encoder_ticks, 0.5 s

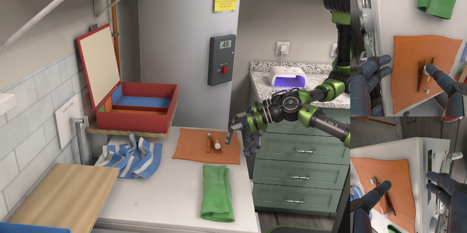R joints -39 -26 117 -62 -43 -112, 424 -86 25, 53 0 -85, -85 0 -53, 62, tips 0 -40 145, 12 39 146, -12 39 146. L joints -36 -20 120 -48 -47 -128, 448 75 50, 46 0 -89, 89 0 46, 61, tips 0 40 145, 12 -39 146, -12 -38 146. Torso joints 670. Base. Camera 557 1081 628, 11 -90 -42, -99 -13 1
1602,1755,3379,1347,1556,771,62,0,-40,145,12,39,146,-12,39,146,1637,1817,3408,1505,1508,590,61,0,40,145,12,-39,146,-12,-38,146,670,0,0,2048

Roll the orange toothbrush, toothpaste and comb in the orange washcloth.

1602,1755,3379,1347,1556,771,63,0,-40,145,12,39,146,-12,40,146,1599,1757,3376,1345,1555,770,62,0,39,145,12,-40,146,-12,-39,146,670,0,0,2048
